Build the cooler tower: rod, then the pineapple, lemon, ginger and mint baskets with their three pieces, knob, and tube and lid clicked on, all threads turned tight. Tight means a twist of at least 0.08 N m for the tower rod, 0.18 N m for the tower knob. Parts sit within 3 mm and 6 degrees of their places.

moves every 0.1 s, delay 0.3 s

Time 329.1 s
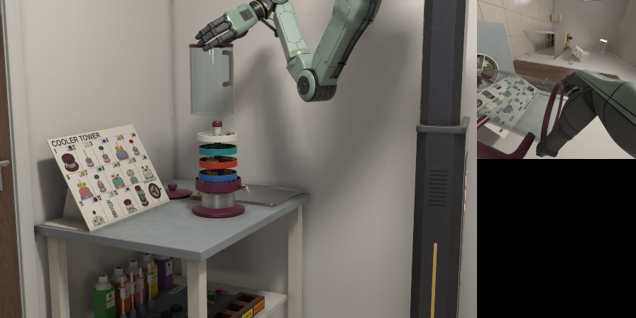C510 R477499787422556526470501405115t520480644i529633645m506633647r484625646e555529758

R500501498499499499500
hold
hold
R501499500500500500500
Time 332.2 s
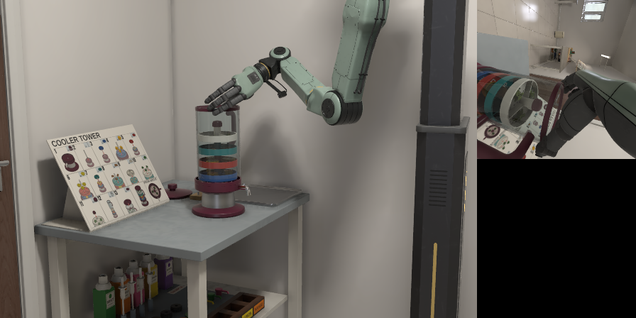C510 R481548779419557516481500402115t521479644i528633645m506632648r484625646e570544732

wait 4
R500500500
R500502500
R500504500
R500504500
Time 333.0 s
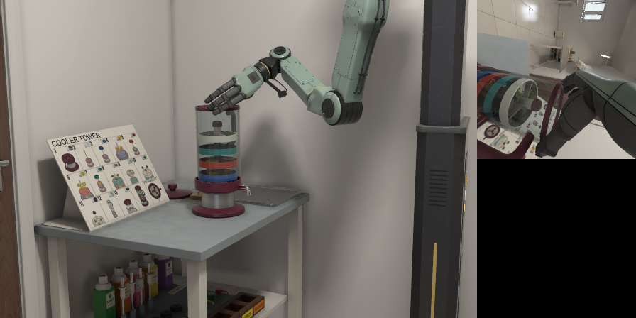C510 R481548779419557516481500402115t521479644i528633645m506632648r484625646e570544732

R500504499
R500504499
R501504500
R501505500
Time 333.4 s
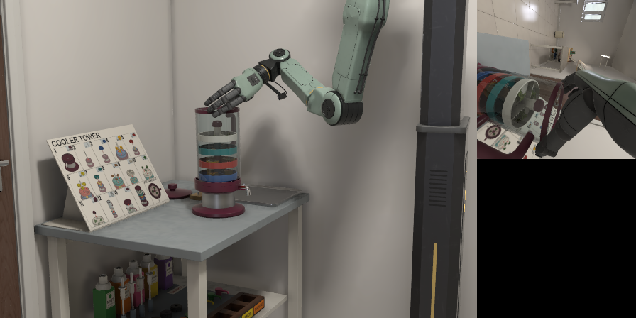C510 R480550779419557516481500402115t521479644i528633645m506632648r484625646e570544731

R500499500
R500498500
Ri499479506m502485502
hold
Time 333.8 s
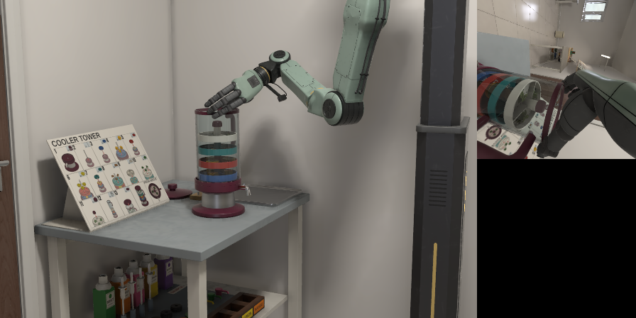C510 R481551779419556516481500402115t518479644i527633645m505632648r484625646e571544731

hold
hold
hold
R500501500
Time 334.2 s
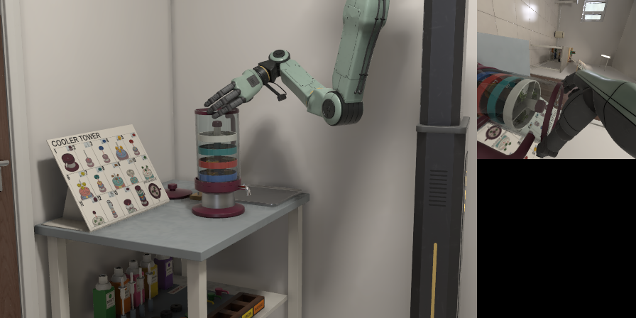C510 R480550779419557516481500402115t519479644i528632645m506632648r484625646e571544731

hold
R501501500
R501502500
R500501500
R500500500t499515503
hold
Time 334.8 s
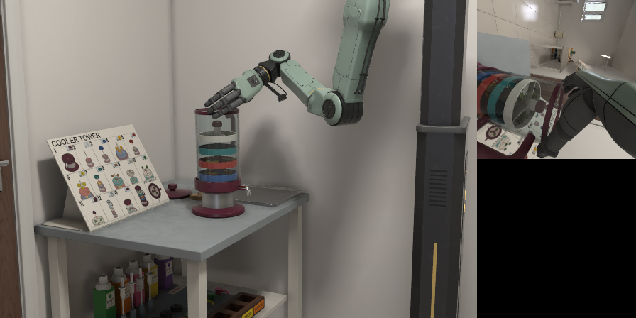C510 R481551779419557516481501402115t518479644i528632645m506632648r484625646e571544731

R500499501
R500498500
R501499499
R501499499
R499498499t499515503i497479506m501485502
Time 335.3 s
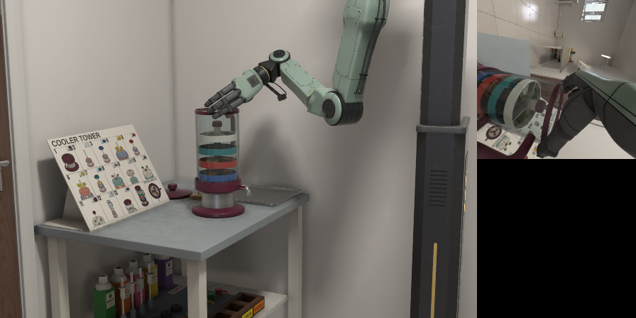C510 R481551779419557516481501402115t519479644i528632645m506632648r484625646e571544731

R499499498
R500500498
R501501499
R500502499
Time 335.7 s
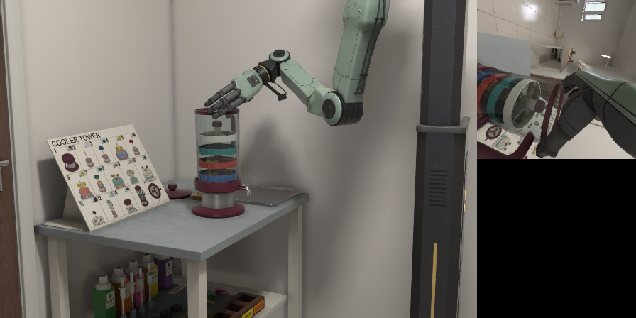C510 R480550778419557516481501402115t521479644i528632645m506632648r484625646e571544731

R500502499
hold
R498500499
hold
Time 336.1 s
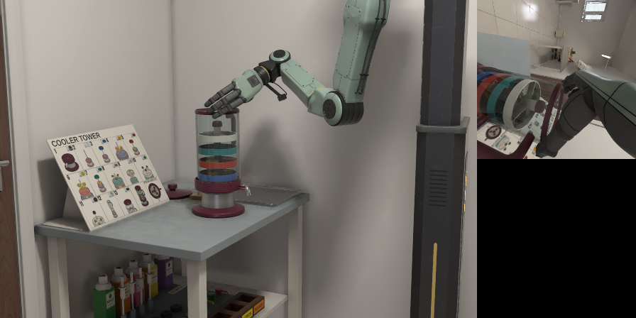C510 R481551778419556517481501402115t520479644i527632645m505632648r484625646e571544731

R498500500
R500498500
R501498501
hold
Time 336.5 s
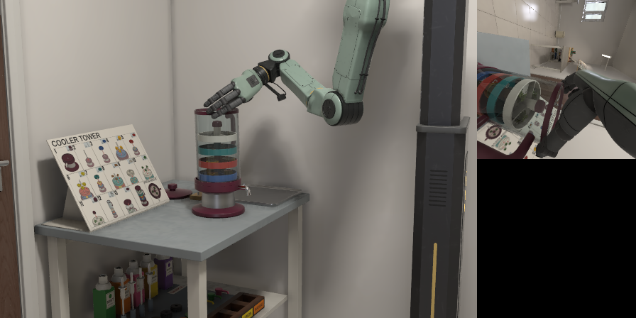C510 R480551778419557517480501402115t520479644i527632645m505632648r484625646e571544731

R501498500
R502498500
R502500500t495516503i498479506
R501501500
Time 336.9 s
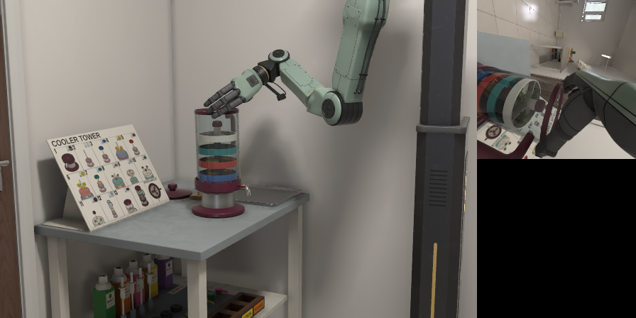C510 R480550779419557516481501402115t521479644i528632645m506632648r484625646e570544731

R500502500
R500502501
R501502502
hold
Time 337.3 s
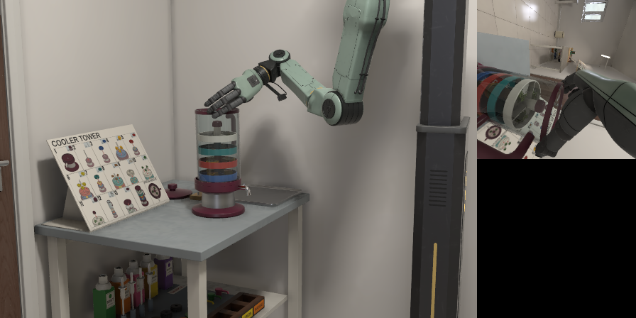C510 R480550779419556516481500402115t521479644i527632645m506632648r484625646e571544731

R501500501
R502500501
R502500501
R502499500
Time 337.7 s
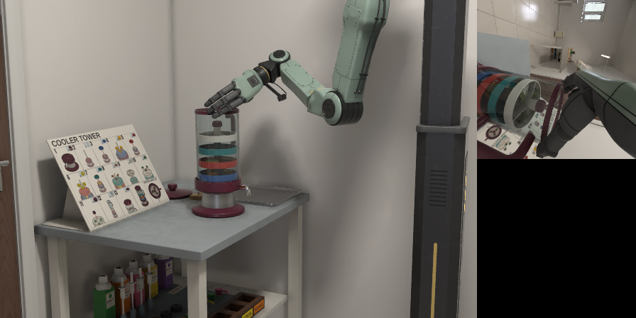C510 R480551779419557516481500402115t519479644i527632645m505632648r484625646e571544731

R501499499
R499499499
R499498498
hold
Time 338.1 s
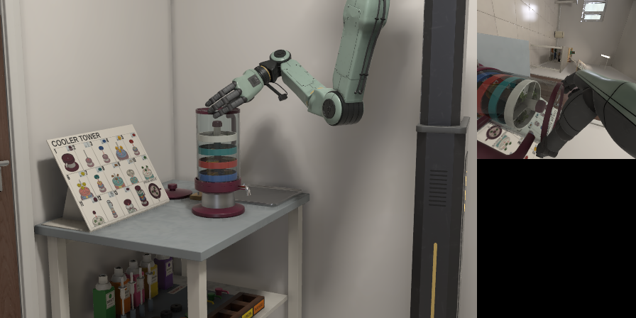C510 R481550779419557516481500402115t519479644i527632645m505632648r484625646e571544731

R500500499
R501502500
R501503500
hold
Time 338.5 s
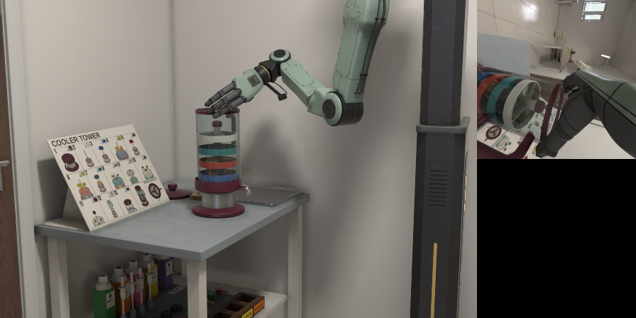C510 R481550778419557516481500402115t520479644i528632645m506632648r484625646e571544731

hold
R500501498
R499500498
R499500499
